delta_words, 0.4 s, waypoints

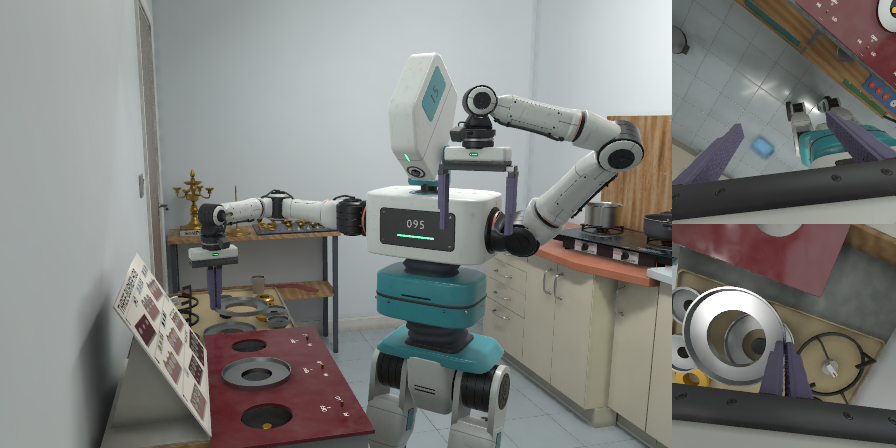R -345 516 1601, 0 100 0, -91 0 -41, 4. L 293 223 1218, 0 100 -1, -85 1 53, 128. Base. Camera 638, 0 18 98, 100 1 0

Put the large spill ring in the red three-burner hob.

R right 50 up 8 near 144 cw 25 close 4 L right 0 tipaway 0 B500500500
